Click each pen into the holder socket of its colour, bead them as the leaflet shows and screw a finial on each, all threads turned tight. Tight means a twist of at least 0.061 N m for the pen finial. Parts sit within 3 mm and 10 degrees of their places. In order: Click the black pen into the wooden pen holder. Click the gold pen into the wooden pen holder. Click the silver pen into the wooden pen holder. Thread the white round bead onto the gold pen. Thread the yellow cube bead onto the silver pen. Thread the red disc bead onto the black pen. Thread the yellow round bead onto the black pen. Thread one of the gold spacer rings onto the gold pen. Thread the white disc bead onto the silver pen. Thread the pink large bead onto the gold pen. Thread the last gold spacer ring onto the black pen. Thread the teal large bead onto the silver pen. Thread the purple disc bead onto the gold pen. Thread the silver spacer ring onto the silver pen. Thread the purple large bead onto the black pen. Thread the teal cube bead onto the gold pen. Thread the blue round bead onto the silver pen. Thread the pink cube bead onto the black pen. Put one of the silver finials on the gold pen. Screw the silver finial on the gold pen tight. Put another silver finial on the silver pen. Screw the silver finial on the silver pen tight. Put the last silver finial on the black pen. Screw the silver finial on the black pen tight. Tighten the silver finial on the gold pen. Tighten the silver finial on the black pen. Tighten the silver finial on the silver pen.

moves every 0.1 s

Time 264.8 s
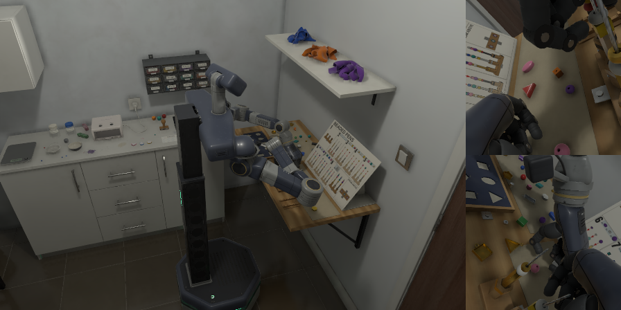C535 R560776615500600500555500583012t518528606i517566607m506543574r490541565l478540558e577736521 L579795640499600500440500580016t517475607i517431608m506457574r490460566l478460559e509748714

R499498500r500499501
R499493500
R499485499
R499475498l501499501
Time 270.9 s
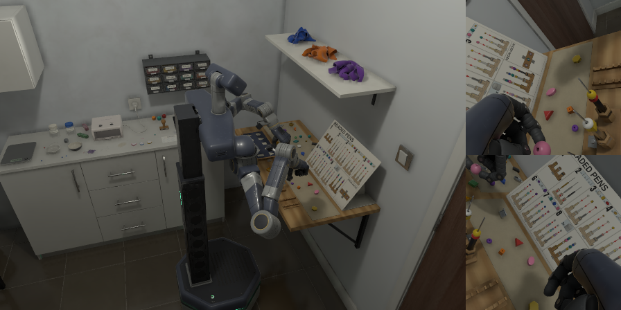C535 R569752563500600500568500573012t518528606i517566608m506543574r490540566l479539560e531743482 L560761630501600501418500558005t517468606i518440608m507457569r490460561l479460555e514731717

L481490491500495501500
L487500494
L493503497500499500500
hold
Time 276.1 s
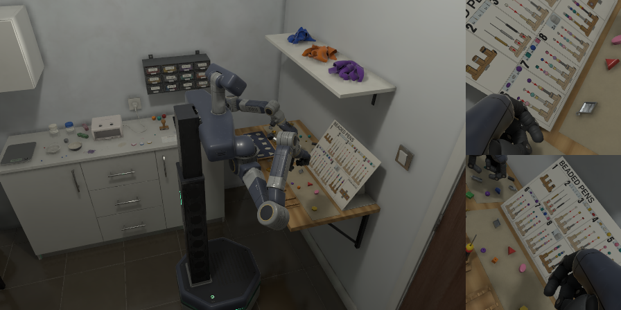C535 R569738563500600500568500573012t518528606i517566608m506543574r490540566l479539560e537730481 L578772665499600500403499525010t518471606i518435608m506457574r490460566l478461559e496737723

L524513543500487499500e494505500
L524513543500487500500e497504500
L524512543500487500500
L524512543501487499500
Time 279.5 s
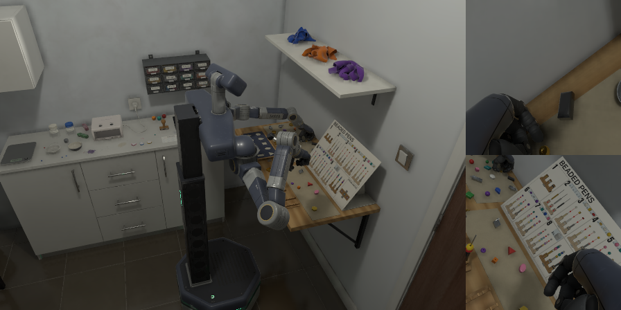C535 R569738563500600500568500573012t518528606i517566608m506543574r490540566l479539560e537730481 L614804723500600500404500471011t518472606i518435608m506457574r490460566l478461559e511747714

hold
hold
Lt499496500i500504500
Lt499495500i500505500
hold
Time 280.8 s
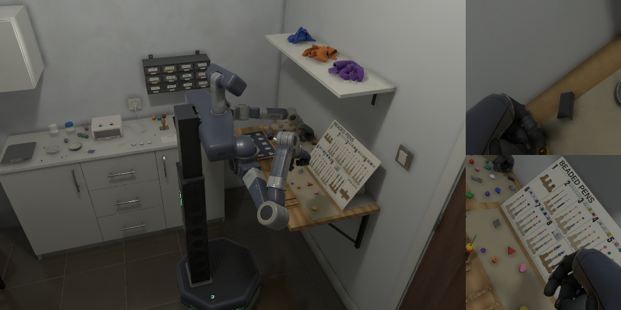C535 R569738563500600500568500573012t518528606i517566608m506543574r490540566l479539560e537730481 L614804722500600500404500471001t517465606i519443607m506457573r490460565l479461558e511747714

Lt501495498i501505498m500500497r500500497
Lm500500497r500500497l501500498
Lm500500497l501499498
Lm500500497r500500497l500500498
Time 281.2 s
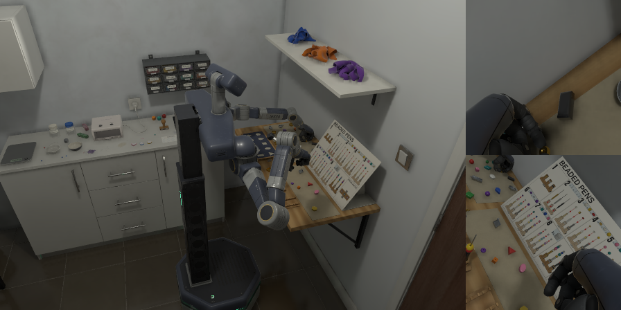C535 R569738563500600500568500573012t518528606i517566608m506543574r490540566l479539560e537730481 L614804722500600500404500471000t518465606i519443607m506457569r490460561l479460555e511747714

Lm500500497r500499497l500500498
hold
Lm500500497r500499497l500499498
hold
hold
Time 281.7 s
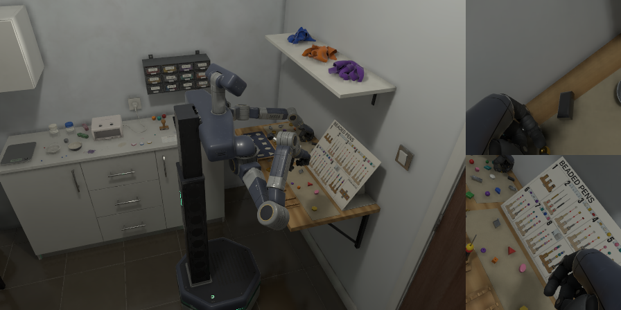C535 R569738563500600500568500573012t518528606i517566608m506543574r490540566l479539560e537730481 L614804722500600500404500471000t518465606i519443607m507457565r490459557l478460552e511747714

L498492500m500499498r500499499l500499499e501494502
L498484498e500490504
L494477489500501500500e495490506
L489475477500502500500t500495498i501505498m500499500r499499499e491492507
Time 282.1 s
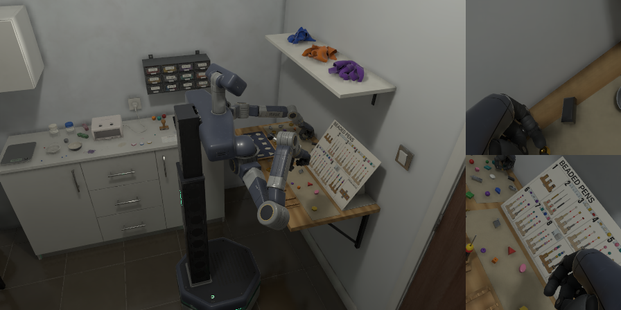C535 R569738563500600500568500573012t518528606i517566608m506543574r490540566l479539560e537730481 L613799720500600499404500471000t518465606i519443607m507456563r490458556l478459551e509744716

L484477466500503500500e488495507
L480483457500503500500e488497506
L479485454500503500500
L479485454500504500500
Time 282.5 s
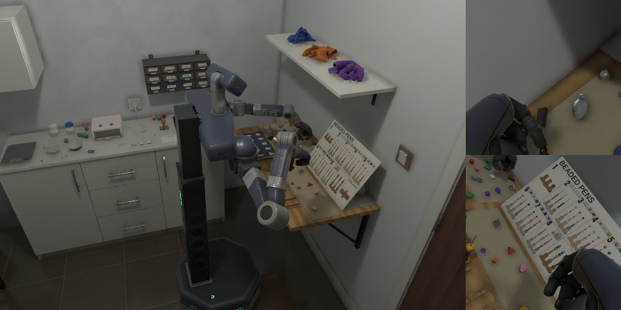C535 R569738563500600500568500573012t518528606i517566608m506543574r490540566l479539560e537730481 L606790703501600500403501475001t518465606i519443608m506455563r490458556l478458551e504742719

L479485454500504501500
L478485454500504501500e501496501
L479485454499505501500e503494501
L479485454499505501500e507495499
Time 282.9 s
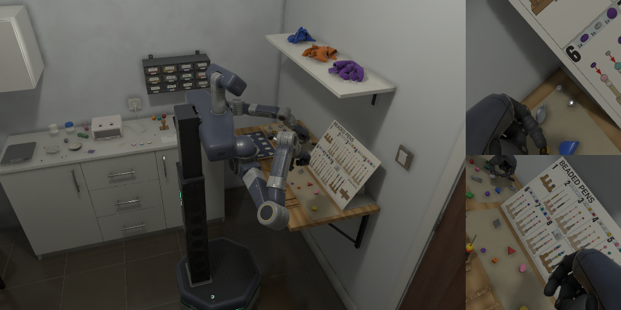C535 R569738563500600500568500573012t518528606i517566608m506543574r490540566l479539560e537730481 L597784683500600500402500482001t518465606i519443608m506455563r490458556l478458551e503741719

L479485454500504500500e511496497
L479485454500504500500e514495496
L479485454500505501500e517495495
L478485454500505501500e521493493
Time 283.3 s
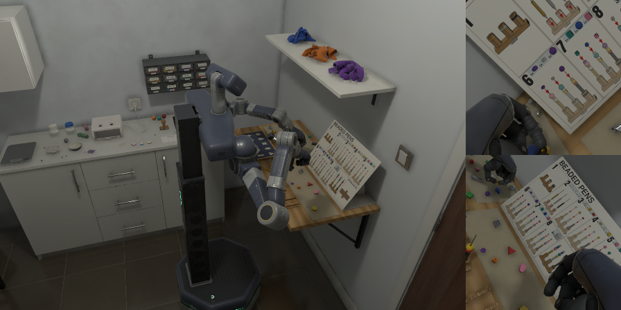C535 R569738563500600500568500573012t518528606i517566608m506543574r490540566l479539560e537730481 L588777663500600500401500488001t518465606i519443608m506455563r490458556l478458551e509739718

L479486454499504500500e524493490
L479485454499504500500
L479485455500505501500i501506497r500499500
L478486455500505501500
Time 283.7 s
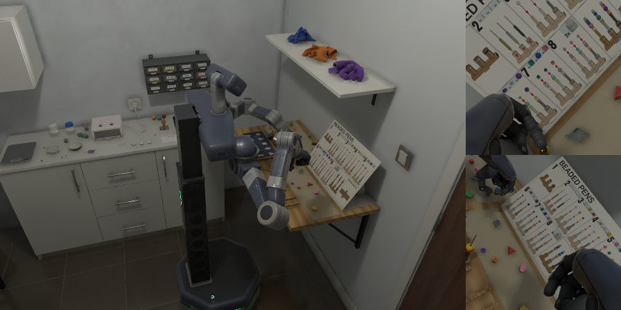C535 R569738563500600500568500573012t518528606i517566608m506543574r490540566l479539560e537730481 L579771642500600500400500495001t518465606i519443608m506455563r490457556l478458551e521736712

L479485454500504500500e535490476
L479485454500504500500e537486469
L478485455500504500500e536487464
L478485455500504500500e534488461
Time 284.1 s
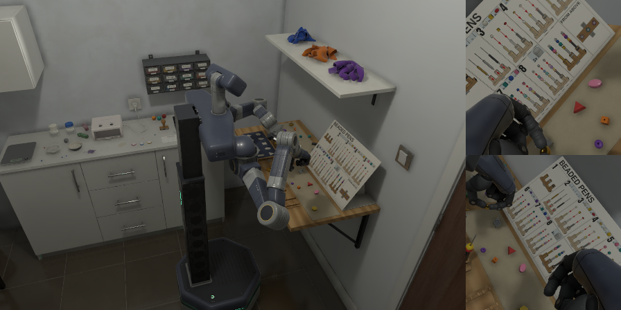C535 R569738563500600500568500573012t518528606i517566608m506543574r490540566l479539560e537730481 L570764622500600500400500501001t518465606i519443608m506455563r490457556l478458551e537731699

L480486459500503500500e529483463
L483489464500502500500e523473468
L487495474e515479475
L491499484499501501500
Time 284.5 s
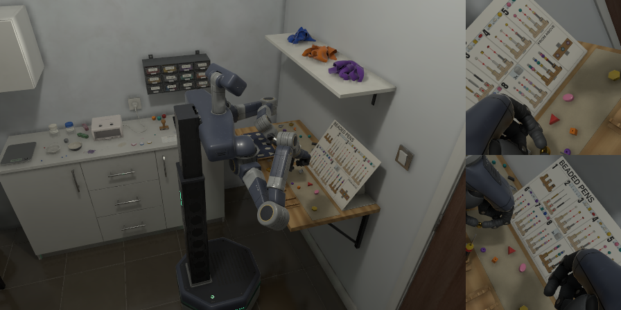C535 R569738563500600500568500573012t518528606i517566608m506543574r490540566l479539560e536730481 L563760606501600501400501505001t518465606i519443608m506455563r490457556l478458551e547722684

L495501494499501501500
L498501500
hold
L499499500
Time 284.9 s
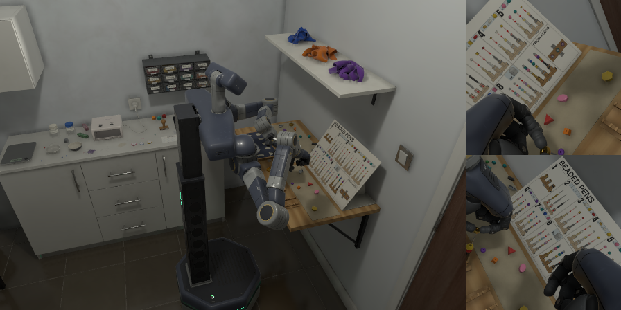C535 R569738563500600500568500573012t518528606i517566608m506543574r490540566l479539560e536730481 L562760604500600500400500505001t518465606i519443608m506455563r490457556l478458551e548722682

hold
L501501501
L502503502
L501504502
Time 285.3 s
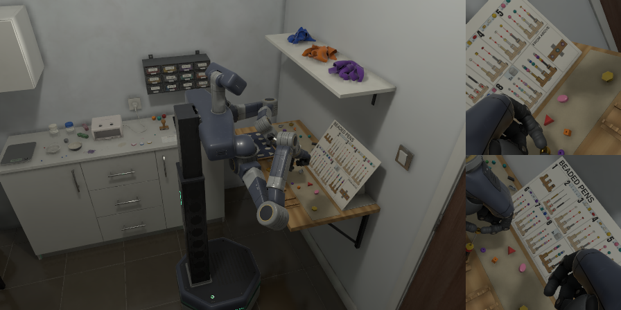C535 R569738563500600500568500573012t518528606i517566608m506543574r490540566l479539560e536730481 L563761604499600500400499505001t518465606i519443608m506455563r490457556l478458551e548723683

L500504501
L499504501
L498504501
L498503501
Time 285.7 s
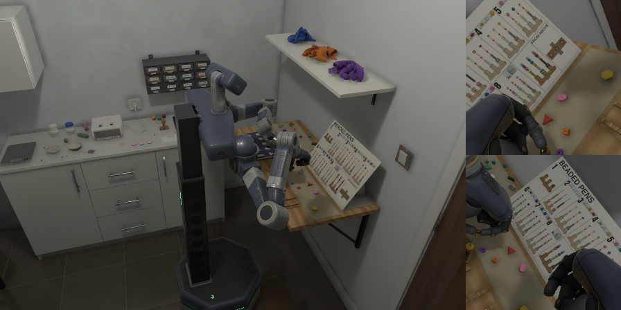C535 R569738563500600500568500573012t518528606i517566608m506543574r490540566l479539560e536730481 L563763605500600500400500505001t518465606i519443608m506455563r490457556l478458551e548724683

L499503501
L499503501
L499504500t500496499i501506496
L498505500
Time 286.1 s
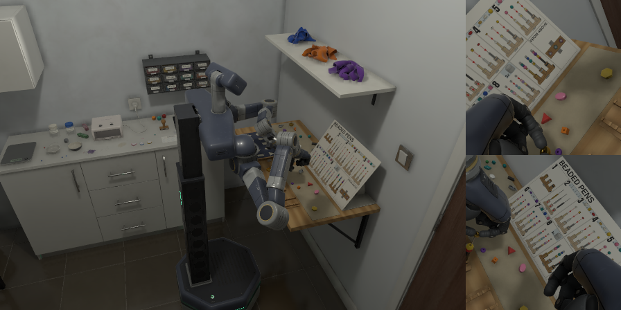C535 R569738563500600500568500573012t518528606i517566608m506543574r490540566l479539560e536730481 L563765605499600500400500505001t518465606i519444608m506455563r490457556l478458551e547725683

L498507500
L499510501
L499513501t500497499i500504497
L498514501t500498499i500503498m500500501r500501501l501500501
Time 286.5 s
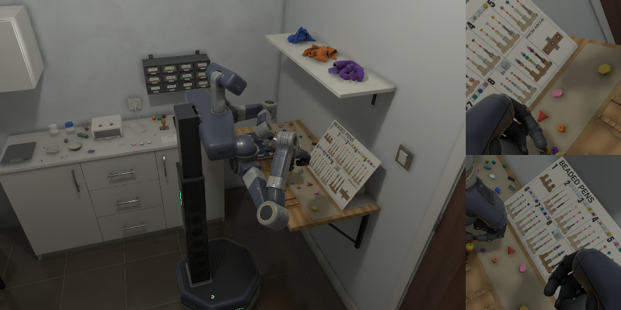C535 R569738563500600500568500573012t518528606i517566608m506543574r490540566l479539560e536730481 L563769605499600500400499506001t518465607i519444607m506455563r490457556l478458551e547727683

L499513500m500501503r500501502l501501502e499504501
L499509500r500501503
L499505501m500501503l500501502
hold
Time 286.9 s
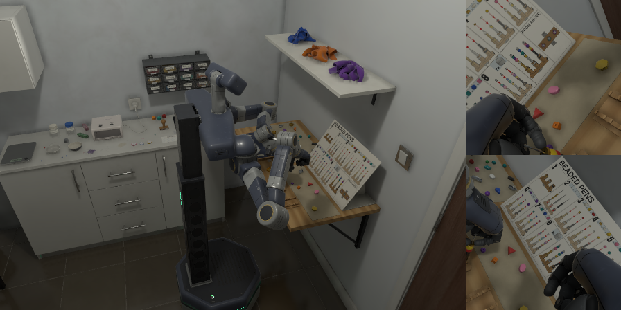C535 R569738563500600500568500573012t518528606i517566608m506543574r490540566l479539560e536730481 L563774604500600500400500505001t517465606i519444607m507456566r490458559l478460553e547729684

hold
hold
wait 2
L498500502
hold
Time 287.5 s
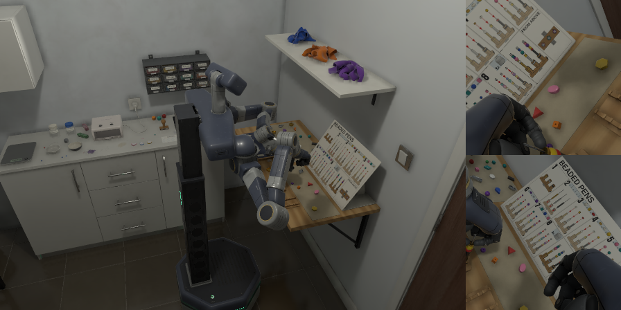C535 R569738563500600500568500573012t518528606i517566608m506543574r490540566l479539560e536730481 L563774605500600500400500505000t517465606i519444607m507456567r490458559l478460554e546729684

hold
hold
Lt500499500i500501500
Lt500500501i500501500
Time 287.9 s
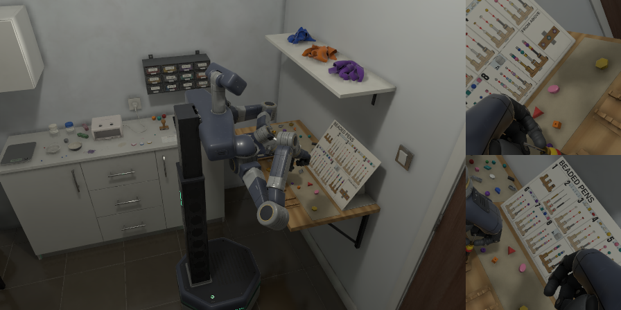C535 R569738563500600500568500573012t518528606i517566608m506543574r490540566l479539560e536730481 L563774605500600500400500505000t517465606i519444608m507456567r490458559l478460554e546729684

Lt500502500i500498500
Lt500504501i500497500
Lt500505501i499496500
Lt500504500i499494500m500500502r500500502l500500502
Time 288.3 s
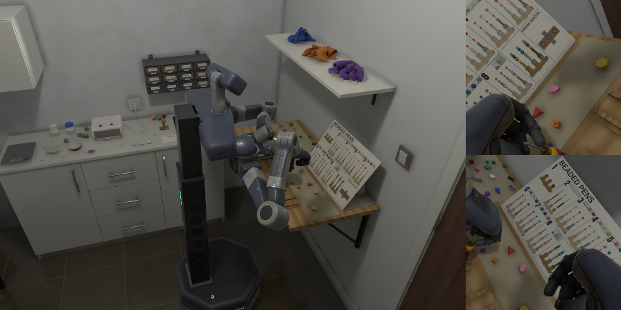C535 R569738563500600500568500573012t518528606i517566608m506543574r490540566l479539560e536730481 L563774605500600500400500505006t517470608i518440608m507456567r490458559l478460554e546729684

Lt500502499i499495500m500500504r500502503
Lm500500505r500502504l500500503
Lm500500505r500502503
Lr500500502
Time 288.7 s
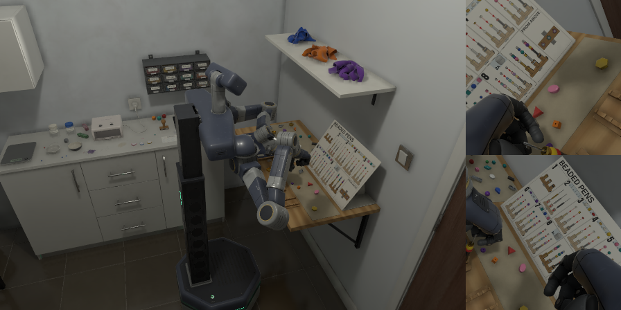C535 R569738563500600500568500573012t518528606i517566608m506543574r490540566l479539560e536730481 L563774605500600500400500505010t517471606i518436608m507457573r490460564l478460557e546729684

Lr500500502l501500501
hold
Lr500500502l501500501
Ll500501501
Lm500500501
L499495500t500505501i500495500
L499487500l501500501
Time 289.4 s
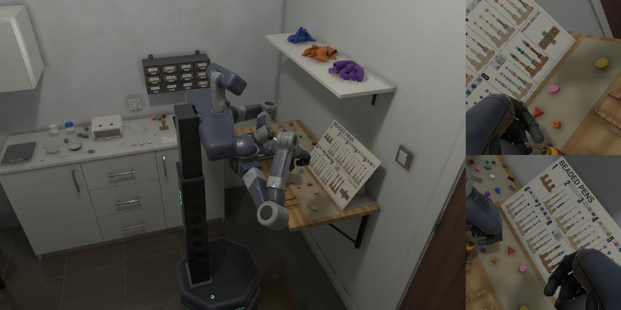C535 R569738563500600500568500573012t518528606i517566608m506543574r490540566l479539560e536730481 L563773605500600500400500505011t517471607i517435608m507457574r490460566l478461559e546729684

L500477505500499499500t500504500
L503469512500497499500e498484509
L509472524499494499500e491487519
L515485539498491499500e480495533
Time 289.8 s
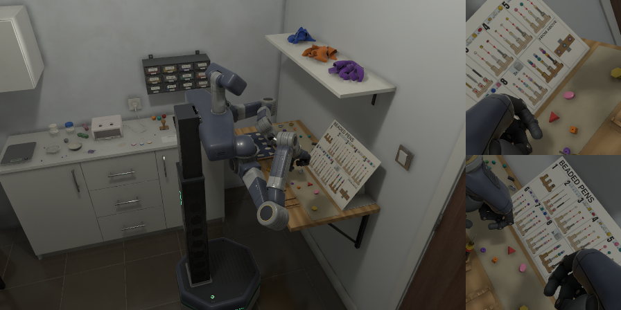C535 R569738563500600500568500573012t518528606i517566608m506543574r490540566l479539560e536730481 L565762610501600499400501501017t518475607i517431608m507457574r490460566l479461560e545724688

L518496549498488499500
L519500551498487499500
L519503550498486498500
L519505549498485498500e469507530
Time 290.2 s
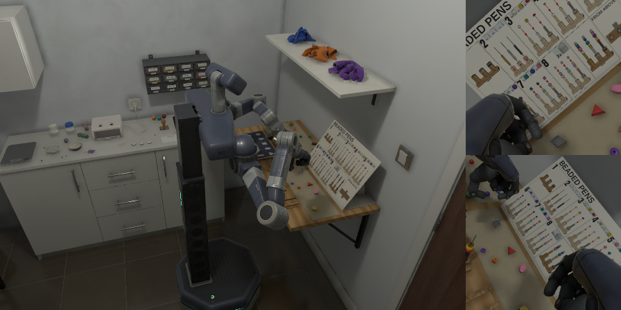C535 R569738563500600500568500573012t518528606i517566608m506543574r490540566l479539560e536730481 L574762632503600496402502481017t518475607i517431608m507457574r490460566l479461560e532727704

L518507549498485498500
L519509549498484498500
L519512549498484498500
L519513548498484498500e476509514
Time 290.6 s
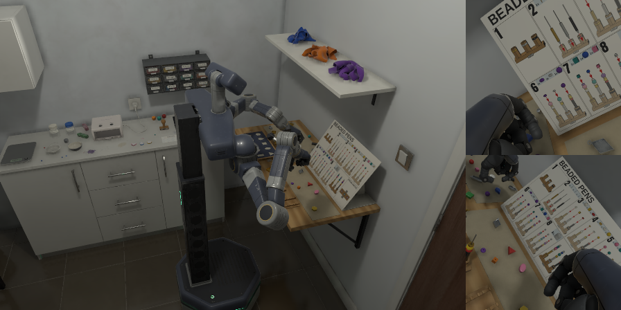C535 R569738563500600500568500573012t518528606i517566608m506543574r490540566l479539560e536730481 L583766653507600494409503458017t518475607i517431608m507457574r490460566l479461560e519731714

L518514548498483498500e479507511
L518513548498483497500e482510507
L518514547498483497500e485510505
L518514547498483498500e489507504
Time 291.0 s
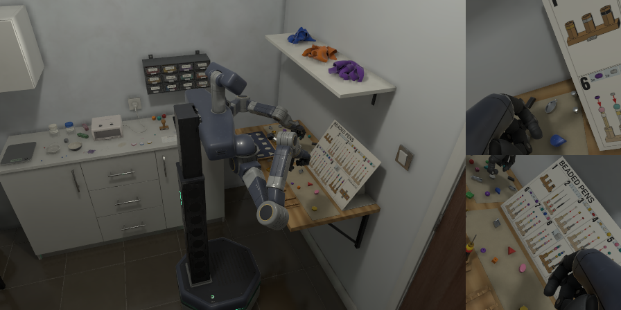C535 R569738563500600500568500573012t518528606i517566608m506543574r490540566l479539560e536730481 L592772674512599493423504436017t518475607i517431608m507457574r490460566l479461560e511735718

L518513547498483498500
L519514547498483497500
L519514547498484497500
L518513547498484498500e502504498
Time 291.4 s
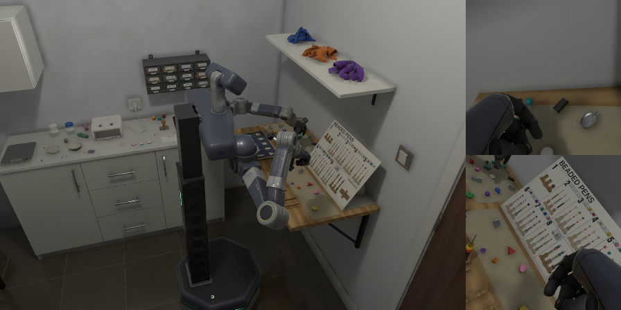C535 R569738563500600500568500573012t518528606i517566608m506543574r490540566l479539560e536730481 L600779695516598492442503419017t518475607i517431608m507457574r490460566l479461560e508739718

L518513547498485498500e506501497
L519513547498485498500e508503495
L519513547498486497500e511503494
L519513546499487497500e514501493
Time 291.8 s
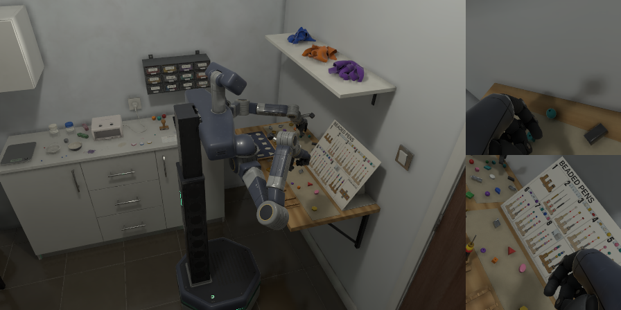C535 R569738563500600500568500573012t518528606i517566608m506543574r490540566l479539560e536730481 L609785717520598493461501408017t518475607i517431608m507457574r490460566l479461560e511740716

L518514543499488498500
L516516538499489498500
L511518526499493498500
L505519512500497499500
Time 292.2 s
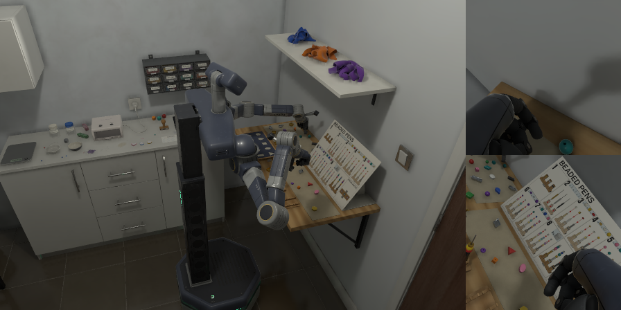C535 R569738563500600500568500573012t518528606i517566608m506543574r490540566l479539560e536730481 L616793733523597494476500403017t518475607i517431608m507457574r490460566l479461560e518741712

L501514503
hold
hold
L500499499
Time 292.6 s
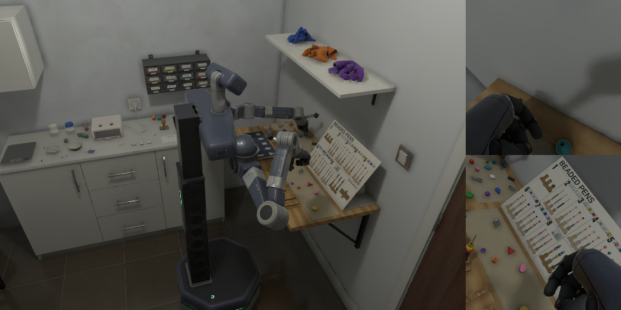C535 R569738563500600500568500573012t518528606i517566608m506543574r490540566l479539560e536730481 L616796734524597495477500403017t518475607i517431608m507457574r490460566l479461560e518743711

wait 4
L499499499
hold
L499499499
hold
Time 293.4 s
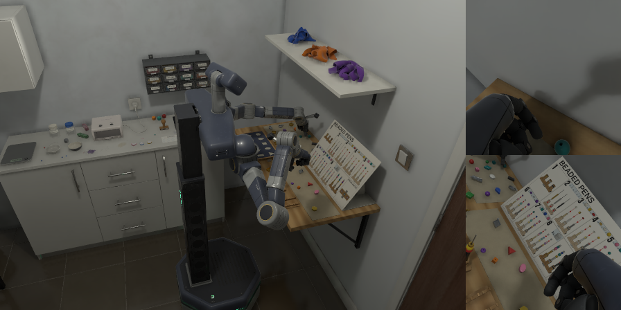C535 R569738563500600500568500573012t518528606i517566608m506543574r490540566l479539560e536730481 L617796734524597495477500403017t518475607i517431608m507457574r490460566l479461560e519743711

hold
L501501500
L503504501
L505507501
L507509501
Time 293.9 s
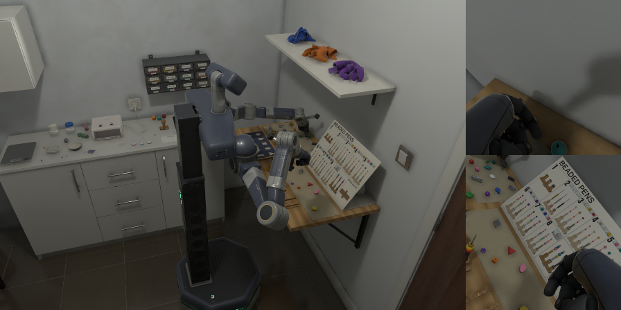C535 R569738563500600500568500573012t518528606i517566608m506543574r490540566l479539560e536730481 L618798734524597495477500403017t518475607i517431608m507457574r490460566l479461560e520743709

L507511501
L506511501
L503509500
L501506499
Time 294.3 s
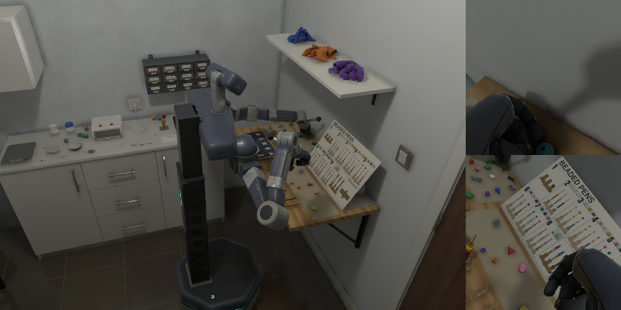C535 R569738563500600500568500573012t518528606i517566608m506543574r490540566l479539560e536730481 L621803735523597495477500403017t518475607i517431608m507457574r490460566l479461560e524745706

L500503499
hold
hold
hold
Lt500495500i500505500
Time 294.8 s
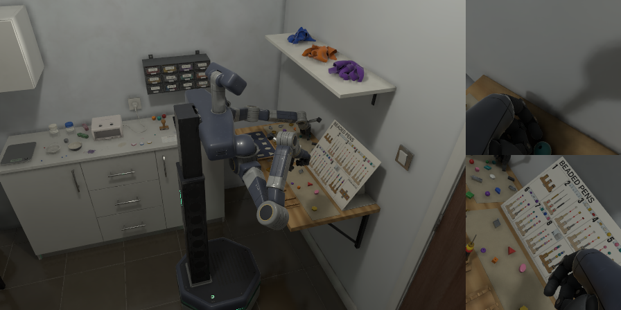C535 R569738563500600500568500573012t518528606i517566608m506543574r490540566l479539560e536730481 L621804735524597495477500403016t517475606i517431608m507457574r490460566l479461560e524745706

hold
Li500505500
Li500505500
Li501505500
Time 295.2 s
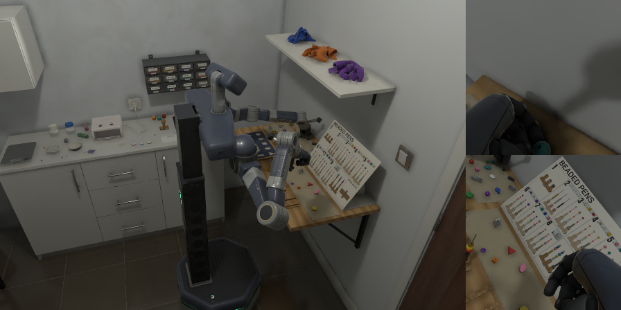C535 R569738563500600500568500573012t518528606i517566608m506543574r490540566l479539560e536730481 L621804734524597495477500403009t517471606i518437608m507457574r490460566l479461560e524745706

Lt500498501i501505500
Lt500501500i500501499
Lt500500499i500502498m500500498r500500498l500500499
Lm500500497r500500497l500500497
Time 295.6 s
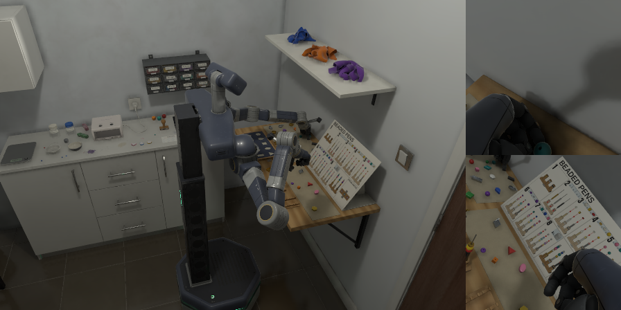C535 R569738563500600500568500573012t518528606i517566608m506543574r490540566l479539560e536730481 L621804735523597495477500403008t518471606i518439607m507456573r490460565l479461559e524745706

Lt500497499i500503499m500500497
Lm500500497r500500497
Lt500498500m500500497r500499498l500499498
Lr500499498
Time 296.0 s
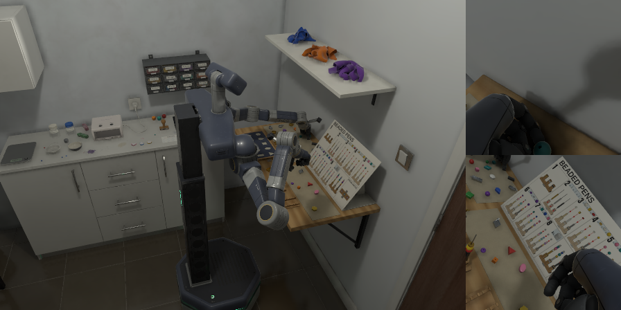C535 R569738563500600500568500573012t518528606i517566608m506543574r490540566l479539560e536730481 L621804735524597495477500403006t518469606i518439608m507456569r490460562l478460556e524745706

Lm500500498
Lr500499499
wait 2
L498491499e501493503
L497482497
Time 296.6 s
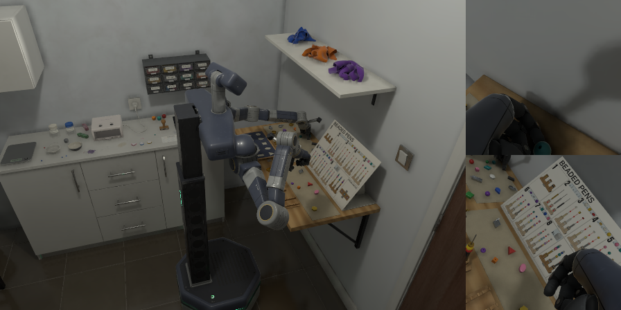C535 R569738563500600500568500573012t518528606i517566608m506543574r490540566l479539560e536730481 L621803734523597495477500403006t518469606i518439608m507456568r490459561l478459555e524744706

L493476488500503500500
L487475476500507500500
L480479465500511500500
L476483458500513500500e475503514
